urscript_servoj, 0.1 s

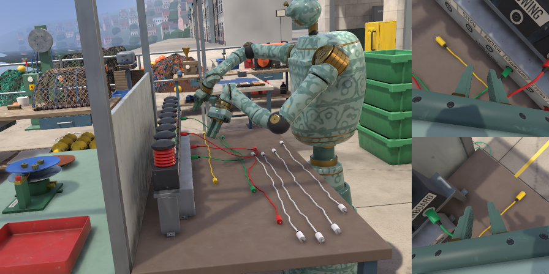R joints 108 53 -124 94 -141 70 -109, 584 -403 193, 48 -32 -82, -56 -83 0, 27. L joints 45 6 -47 95 56 -143 131, 536 106 162, 48 31 -82, 56 -83 2, 27. Torso joints 389. Base. Camera 618 1791 593, -3 -97 -25, -100 5 -7
servoj([1.8786, 0.9163, -2.1703, 1.6384, -2.4696, 1.2229, -1.9076]) # right
rq_move(193) # right
servoj([0.7919, 0.1013, -0.8165, 1.6538, 0.9688, -2.5017, 2.2779]) # left
rq_move(193) # left
set_torso([0.389])
set_base([0.000, 0.000, 0.0000])

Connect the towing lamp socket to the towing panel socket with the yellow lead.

servoj([1.8676, 0.9252, -2.1803, 1.6063, -2.4877, 1.2910, -1.8282]) # right
servoj([0.7472, 0.0647, -0.6997, 1.6331, 0.9526, -2.6408, 2.3850]) # left
